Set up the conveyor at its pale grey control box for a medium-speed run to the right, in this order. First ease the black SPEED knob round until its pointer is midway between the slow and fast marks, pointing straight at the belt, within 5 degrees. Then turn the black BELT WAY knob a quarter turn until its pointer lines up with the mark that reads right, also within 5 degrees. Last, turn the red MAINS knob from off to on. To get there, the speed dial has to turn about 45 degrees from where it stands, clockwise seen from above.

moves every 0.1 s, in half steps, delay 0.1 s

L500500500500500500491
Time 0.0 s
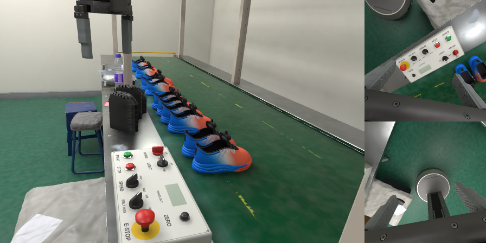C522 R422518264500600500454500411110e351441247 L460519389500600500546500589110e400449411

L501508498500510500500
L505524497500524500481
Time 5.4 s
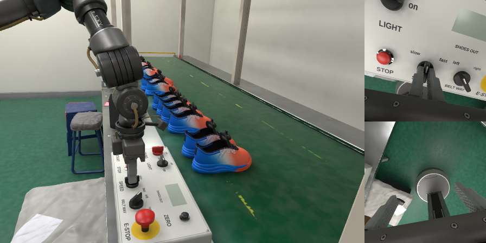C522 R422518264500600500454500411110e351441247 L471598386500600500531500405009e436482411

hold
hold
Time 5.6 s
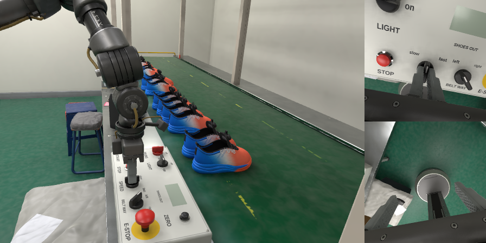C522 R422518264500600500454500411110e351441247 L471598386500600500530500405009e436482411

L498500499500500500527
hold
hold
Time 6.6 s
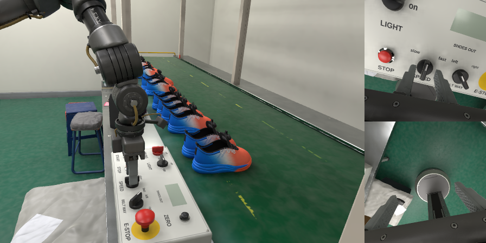C522 R422518264500600500454500411110e351441247 L471596386500600500538500407036e435481411

L514460454500458500500
L519474437500458500500
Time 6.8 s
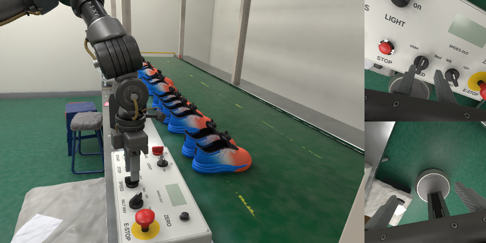C522 R422518264500600500454500411110e351441247 L473590382500600500553500415036e435478409

L521496429500456500500
L520516435500458500500
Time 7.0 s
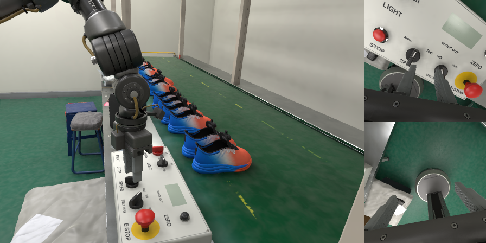C522 R422518264500600500454500411110e351441247 L474589376500600500562500421036e436477407

L515532450500460500500
L510538470500462500500
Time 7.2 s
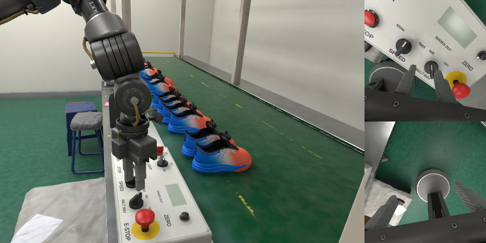C522 R422518264500600500454500411110e351441247 L476591370500600500572500431036e439478402

L507534483500462500500
L502526492500464500500
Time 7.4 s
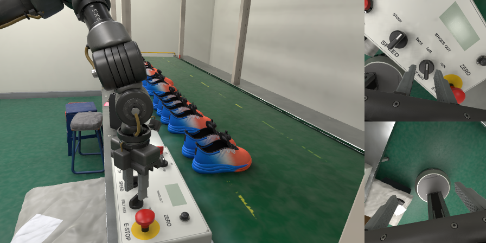C522 R422518264500600500454500411110e351441247 L477595368500600500581500441036e442481399

L501516496500472500500
L498508499
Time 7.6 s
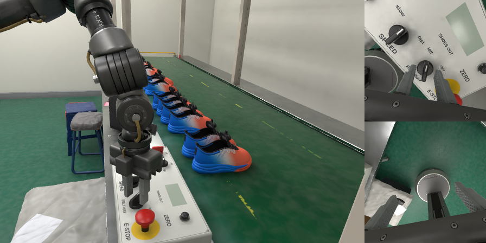C522 R422518264500600500454500411110e351441247 L477598367500600500588500453036e444484398

hold
hold
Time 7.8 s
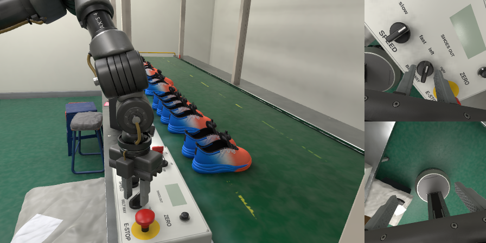C522 R422518264500600500454500411110e351441247 L477598367500600500589500454036e444484398

L500498500500500500464
hold
hold
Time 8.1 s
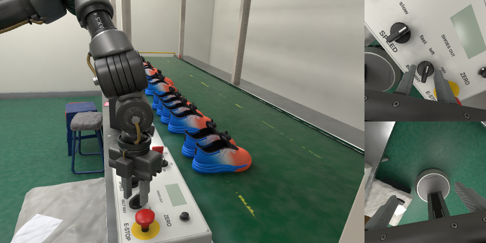C522 R422518264500600500454500411110e351441247 L477598367500600500589500454036e444484398

L500500500
hold
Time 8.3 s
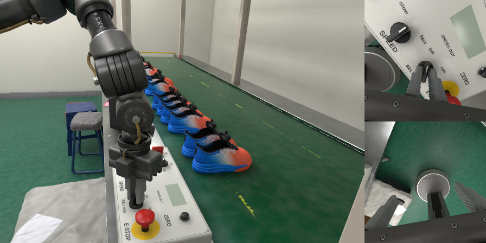C522 R422518264500600500454500411110e351441247 L477598367500600500589500454009e444484398

hold
L500500500500512500500
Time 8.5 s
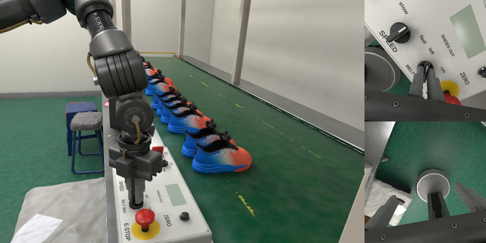C522 R422518264500600500454500411110e351441247 L477598367500600500589500454009e444484398

L500500500500534500500
L500500500500564500500
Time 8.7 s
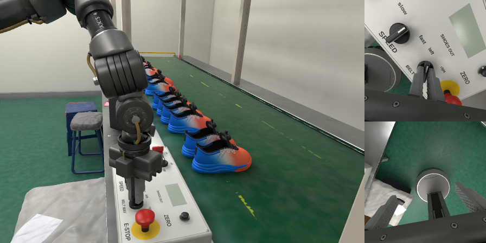C522 R422518264500600500454500411110e351441247 L477598367500600500587500450009e444484398

L500500500500592500500
L500500500500608500500
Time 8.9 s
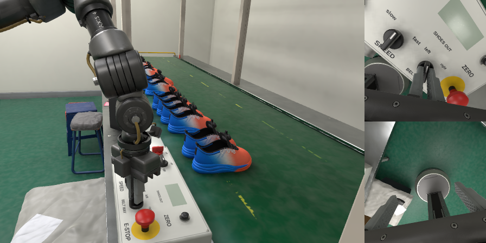C522 R422518264500600500454500411110e351441247 L477598367500600500566500425009e444483396

L500500500500614500500e499496498
L500500500500614500500
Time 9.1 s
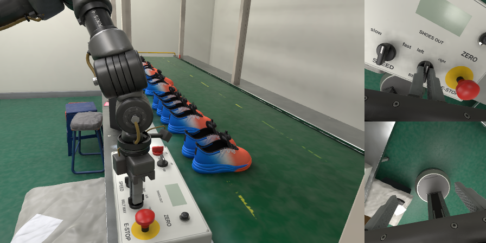C522 R422518264500600500454500411110e351441247 L477598367500600500542500409009e444482395

L500500500500614500500e501504504
L500500500500604500500
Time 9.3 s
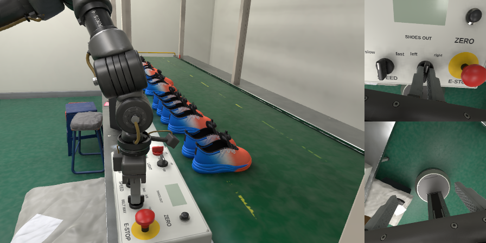C522 R422518264500600500454500411110e351441247 L477598367500600500505500400009e444482396

L500500500500586500500
L501500498500558500500
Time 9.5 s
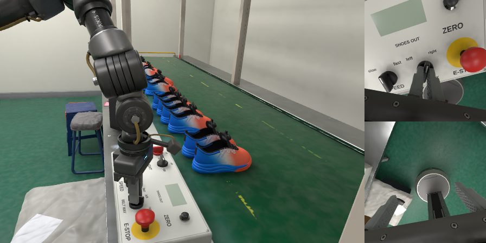C522 R422518264500600500454500411110e351441247 L477598367500600500472500404009e444482396

L501500498500530500500
hold
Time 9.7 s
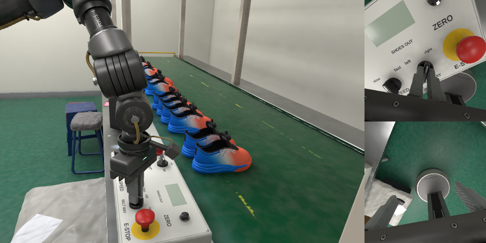C522 R422518264500600500454500411110e351441247 L477598367500600500455500410009e444481395

hold
hold
L501500498500500500527
